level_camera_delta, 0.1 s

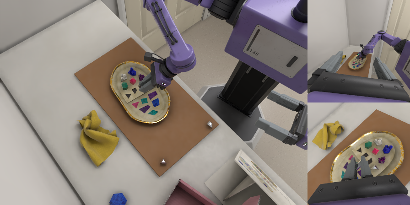R -30 844 463, -65 75 -11, -9 7 99, 16. L 302 591 260, -84 7 54, 54 18 82, 94. Camera 928, 1 91 42, 100 -1 0

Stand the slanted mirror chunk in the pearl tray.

R485505524501503500493 L500500500
